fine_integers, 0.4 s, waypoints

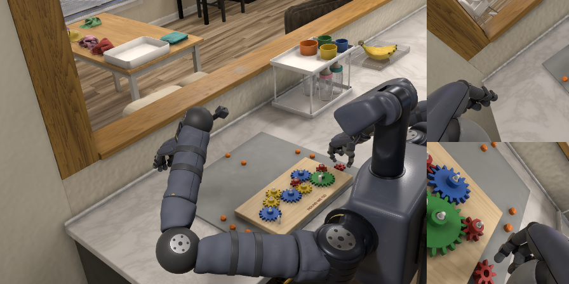R 356 -443 52, 2 -16 -99, 100 -8 3, 24, tips 15 18 124, 16 72 125, 6 43 73, -10 40 65, -21 40 59. L 540 159 320, 0 0 -100, -99 13 0, 96, tips 15 12 123, 21 -106 124, 4 -106 125, -13 -107 122, -28 -104 102. Base. Camera -274 998 1109, 55 -66 -52, -80 -59 -10
35570,-44349,5237,22080,20368,-1455,2447,1528,1818,12386,1569,7216,12486,602,4312,7306,-984,4003,6504,-2131,3955,5899,54011,15910,31983,-20663,23647,-72,9600,1509,1199,12309,2108,-10565,12424,400,-10619,12530,-1253,-10689,12154,-2813,-10438,10222,0,0,0

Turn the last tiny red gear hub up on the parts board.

35915,-44373,3162,21736,20578,-1509,2925,1501,1642,12432,1541,7766,12529,600,4412,7394,-1040,4004,6583,-2124,3851,5949,54005,15922,31985,-20663,23648,-73,9600,1509,1198,12309,2108,-10565,12424,400,-10619,12530,-1253,-10689,12154,-2813,-10438,10222,-6,0,-3
